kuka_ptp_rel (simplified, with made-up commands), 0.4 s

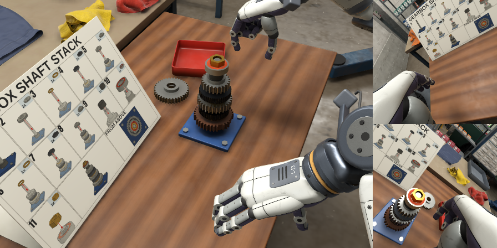R joints 67 50 -42 108 -130 104 -127, 578 -303 949, 0 1 -100, 95 -31 0, 39, tips 15 7 125, 15 79 125, 6 43 74, -10 40 66, -21 39 59. L joints 76 36 -58 115 52 -102 63, 543 121 929, 0 0 -100, -100 0 0, 96, tips 15 12 123, 21 -106 124, 4 -106 125, -13 -107 122, -28 -104 102. Torso joints 545. Base. Camera 600 469 1435, 11 -72 -69, -99 -16 0

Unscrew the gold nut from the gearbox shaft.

R: PTP_REL {A1 14.00, A2 -8.63, A3 -15.46, A4 -12.99, A5 -1.85, A6 4.06, A7 14.77}
R: GRIP(31.1)
R: SET_thumb({thumb_x 0.0, thumb_y -0.6, thumb_z 0.6})
R: SET_index({index_x 0.0, index_y 1.2, index_z 0.1})
L: PTP_REL {A1 -0.29, A2 0.11, A3 -0.15, A4 0.12, A5 -0.25, A6 0.25, A7 0.07}
SET_torso({t1 2.6})
